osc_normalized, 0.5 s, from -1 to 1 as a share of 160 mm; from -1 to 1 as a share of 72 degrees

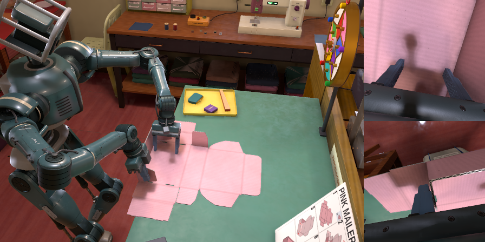R 449 -147 905, 28 -1 -96, 0 100 -1, 0. L 475 52 876, 0 -20 -98, -100 0 0, 81. Base. Camera 765 -1011 1848, -16 78 -60, 98 20 -1

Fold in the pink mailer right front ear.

[-0.148, 0.358, -0.068, 0.000, 0.000, 0.000, 1.00, 0.000, 0.000, 0.000, 0.000, 0.000, 0.000, -0.46, 0.000, 0.000, 0.000]
